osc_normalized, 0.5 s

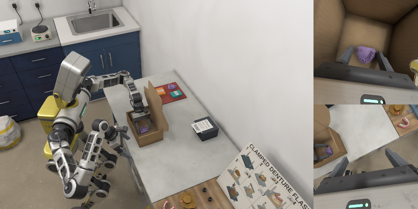R 404 -209 205, 52 13 -85, 24 -97 0, 110. L 439 81 18, 25 -46 -85, -88 -48 0, 68. Base. Camera 638 -996 1242, -8 73 -68, 100 10 -1

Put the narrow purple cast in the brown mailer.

[0.000, 0.000, 0.000, 0.000, 0.000, 0.000, -1.00, -0.002, 0.000, 0.251, 0.000, 0.000, 0.000, -0.24, 0.000, 0.000, 0.000]
